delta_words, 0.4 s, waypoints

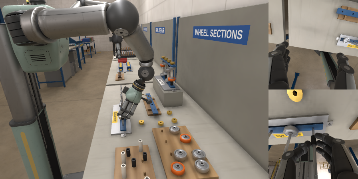R -74 400 744, -51 86 -4, 8 0 -100, 13, tips 0 -15 145, 23 13 146, 0 16 147, -23 13 146. L -126 187 1243, 0 100 0, 18 0 -98, 126, tips 0 76 145, 23 -74 147, 0 -74 147, -23 -74 147. Base. Camera 488, -2 35 94, 100 5 0

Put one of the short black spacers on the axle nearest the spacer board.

R left 1 down 40 away 1 ccw 7 tipleft 2 close 3t500501500i500500500m500498499r500500500 L right 0 B500500500
